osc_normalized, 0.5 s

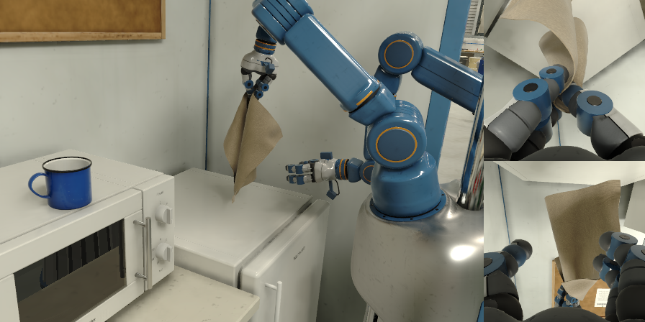R 399 211 1017, 69 69 -20, -71 71 0, 69, tips 0 -47 116, 15 46 118, -15 45 118. L 489 338 1231, 17 15 -97, -9 99 14, 0, tips 0 4 116, 19 -5 118, -17 -9 120. Camera -715 722 1426, 91 -27 -31, -27 -96 5

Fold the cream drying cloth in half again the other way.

[-0.023, 0.008, -0.039, 0.041, -0.052, 0.001, -0.22, 0.000, 0.000, 0.000, 0.000, 0.000, 0.000, 0.000, 0.000, 0.000, 0.019, 0.011, 0.056, 0.086, 0.046, -0.493, 1.00, 0.000, 0.000, 0.000, 0.000, 0.000, 0.000, 0.000, 0.000, 0.000]
